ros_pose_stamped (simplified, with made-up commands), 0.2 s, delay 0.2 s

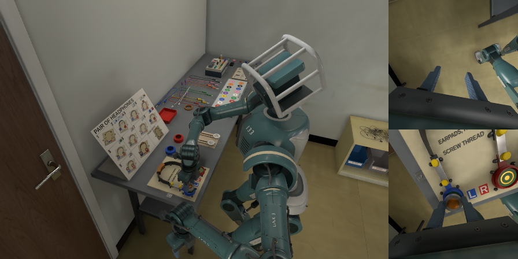R 347 113 50, 0 0 -100, -35 -94 0, 39. L 304 400 66, 1 1 -100, -59 -81 -1, 57. Base. Camera 177 812 950, 16 -76 -62, -98 -20 0
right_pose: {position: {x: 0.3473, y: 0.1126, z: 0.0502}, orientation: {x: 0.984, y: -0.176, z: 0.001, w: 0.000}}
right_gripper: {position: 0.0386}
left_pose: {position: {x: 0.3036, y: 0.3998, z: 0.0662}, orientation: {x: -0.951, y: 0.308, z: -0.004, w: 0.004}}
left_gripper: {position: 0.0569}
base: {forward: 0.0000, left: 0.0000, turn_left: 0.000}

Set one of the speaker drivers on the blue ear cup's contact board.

right_pose: {position: {x: 0.3473, y: 0.1122, z: 0.0374}, orientation: {x: 0.984, y: -0.176, z: 0.002, w: -0.001}}
right_gripper: {position: 0.0326}
base: {forward: 0.0001, left: -0.0001, turn_left: 0.000}
